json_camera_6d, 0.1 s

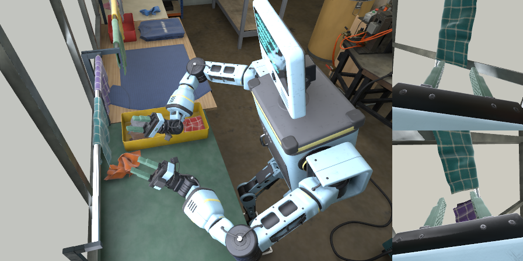R -259 -28 1072, -74 -6 -66, 54 -65 -54, 52. L -210 125 940, -85 -42 -32, -53 66 54, 54. Base. Camera 1086, 2 -66 -75
{"right": {"position": [-0.259, -0.028, 1.072], "rotation": [0.397, 0.760, -0.514, 0.536, -0.647, -0.542], "gripper": 0.052}, "left": {"position": [-0.210, 0.125, 0.940], "rotation": [0.021, -0.625, 0.780, -0.528, 0.656, 0.539], "gripper": 0.054}, "base": [0.000, 0.000, 0.000]}

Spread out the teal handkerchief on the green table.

{"right": {"position": [-0.276, -0.024, 1.067], "rotation": [0.397, 0.762, -0.512, 0.543, -0.644, -0.538], "gripper": 0.049}, "left": {"position": [-0.229, 0.125, 0.939], "rotation": [0.019, -0.625, 0.781, -0.535, 0.653, 0.536], "gripper": 0.051}, "base": [0.000, 0.000, 0.000]}
